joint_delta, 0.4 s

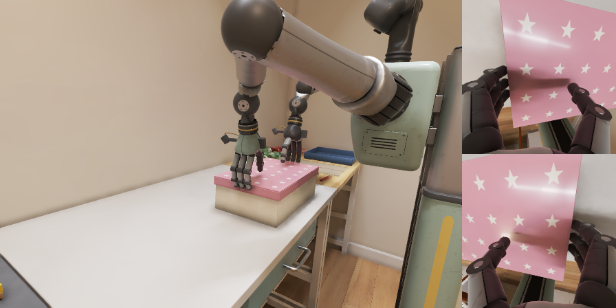R joints 115 41 -108 134 -61 12 -87, 386 -89 130, -1 25 -97, 2 -97 -25, 100, tips 0 -59 145, 23 58 147, 0 58 147, -23 58 147. L joints 123 62 -119 135 -66 16 -107, 391 213 129, -1 -25 -97, 1 -97 25, 100, tips 0 59 145, 23 -58 147, 0 -58 147, -23 -58 147. Torso joints 648. Base. Camera 15 916 352, 54 -82 -19, -83 -55 5

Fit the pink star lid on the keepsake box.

R495500498497504498497497t500500500i500493501m500497500r500498500 L496497499498503498503497t500500500i500503500m500503501r500506501 B500500500
